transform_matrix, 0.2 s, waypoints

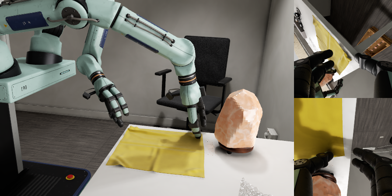R 847 -128 758, 27 11 -96, 5 99 13, 48, tips 0 -36 177, 15 34 178, -15 35 178. L 558 -145 775, 64 -47 -61, -28 60 -75, 52, tips 0 40 177, 15 -35 178, -15 -35 178. Camera 836 -1019 1138, -19 93 -30, 98 21 2
right matrix: -0.962 0.055 0.269 0.847 0.086 0.991 0.106 -0.128 -0.261 0.125 -0.957 0.758; gripper: 0.048; thumb: 0.000 -0.036 0.177; index: 0.015 0.034 0.178; middle: -0.015 0.035 0.178
left matrix: -0.721 -0.276 0.636 0.558 -0.646 0.600 -0.472 -0.145 -0.251 -0.751 -0.611 0.775; gripper: 0.052; thumb: 0.000 0.040 0.177; index: 0.015 -0.035 0.178; middle: -0.015 -0.035 0.178

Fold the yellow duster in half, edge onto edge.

right matrix: -0.961 0.053 0.270 0.854 0.085 0.991 0.106 -0.113 -0.262 0.125 -0.957 0.757; gripper: 0.049; index: 0.015 0.035 0.178
left matrix: -0.639 -0.353 0.684 0.549 -0.740 0.527 -0.419 -0.145 -0.212 -0.773 -0.598 0.774; gripper: 0.049; thumb: 0.000 0.037 0.176
